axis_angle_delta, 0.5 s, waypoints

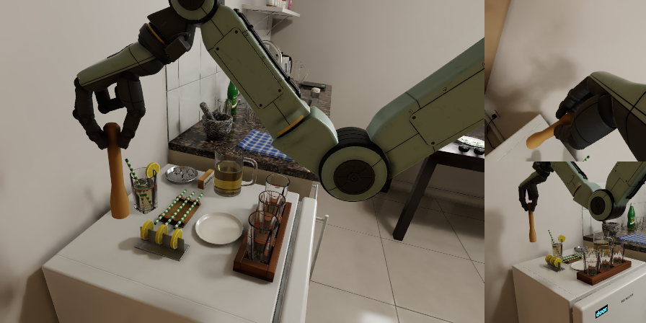R 733 88 326, 8 0 -100, 93 35 8, 12, tips 21 39 148, 30 67 149, 8 74 149, -14 52 68. Camera 407 459 527, 22 -87 -45, -95 -29 9

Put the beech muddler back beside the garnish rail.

position: 0.0 0.0 -10.9; rotation: -0.13 -0.99 -0.04 0.1; gripper: 0.1; thumb: -0.2 1.6 -0.5; index: -0.1 -0.2 -0.1; middle: -0.1 -1.6 -0.7; ring: 0.0 0.0 0.0
